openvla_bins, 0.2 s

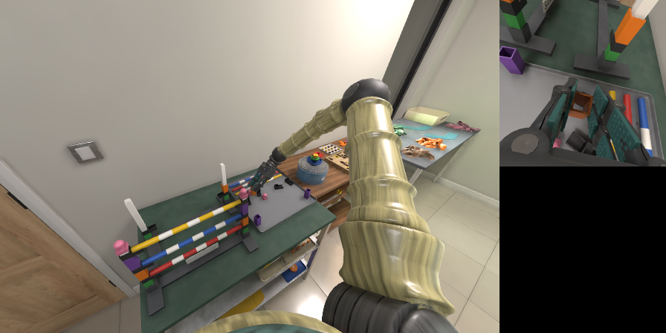R 23 114 943, -61 78 12, -50 -50 71, 26. Base. Camera 744, 0 -82 -57

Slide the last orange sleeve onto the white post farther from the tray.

108 122 99 128 128 128 42 128 128 128
